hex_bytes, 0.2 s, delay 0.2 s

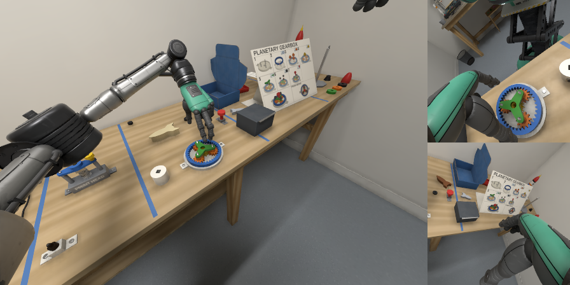R 238 -4 264, 0 100 1, 9 0 100, 96, tips 15 -12 123, 21 106 124, 4 106 125, -13 107 122, -28 104 102. L -71 271 382, -2 100 1, -58 -2 81, 96, tips 15 12 123, 23 -103 125, 6 -106 125, -9 -40 65, -21 -39 60. Base. Camera 384, -4 66 75, 100 7 0

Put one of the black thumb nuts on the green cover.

80080080080080080000080080080080080080080080080080080080080080080076E8937F67F07FA61C37D8027908067FF85E80580087280D800800800800800800800800800
